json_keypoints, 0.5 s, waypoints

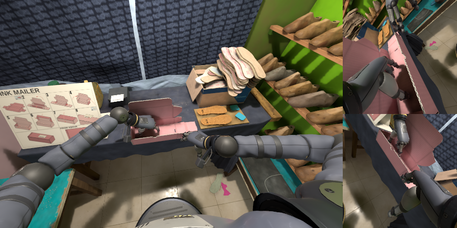R 382 -156 786, 7 5 -100, 87 49 9, 96, tips 15 -12 123, 20 106 124, 4 100 125, -12 104 122, -28 103 103. L 520 37 766, 15 0 -99, -7 100 -1, 57, tips 14 3 124, 14 -95 126, 6 -44 66, -10 -42 59, -22 -40 53. Base. Head -10 50. Camera 123 -14 1376, 64 -11 -76, -17 -98 0
{"right": {"points": [373.5, -162.5, 905.4, 331.6, -184.9, 780.8, 432.0, -127.6, 790.8], "thumb": [15.2, -11.7, 122.9], "index": [20.4, 106.3, 124.0], "middle": [3.8, 100.3, 125.3], "ring": [-12.2, 103.6, 122.1], "little": [-28.0, 103.2, 102.9]}, "left": {"points": [502.3, 36.6, 884.8, 517.8, 75.5, 765.9, 523.0, -1.5, 766.4], "thumb": [13.6, 2.7, 124.2], "index": [14.3, -94.6, 125.7], "middle": [6.0, -44.2, 66.2], "ring": [-9.8, -41.7, 58.9], "little": [-21.7, -40.2, 53.5]}, "base": [0.0, 0.0, 0.000], "head": [-0.176, 0.872]}

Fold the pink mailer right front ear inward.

{"right": {"points": [375.5, -162.5, 904.5, 343.8, -178.8, 781.1, 423.1, -133.6, 788.8], "thumb": [15.7, -11.4, 123.7], "index": [15.4, 105.3, 123.9], "middle": [5.6, 43.3, 78.1], "ring": [-10.3, 39.7, 69.2], "little": [-21.4, 38.5, 61.0]}, "left": {"points": [503.1, 38.2, 872.3, 517.5, 76.4, 753.5, 522.5, 2.8, 753.4], "thumb": [15.5, -0.4, 124.8], "index": [15.2, -94.2, 125.9], "middle": [6.0, -44.1, 68.3], "ring": [-10.1, -41.7, 60.4], "little": [-20.7, -39.8, 54.8]}}
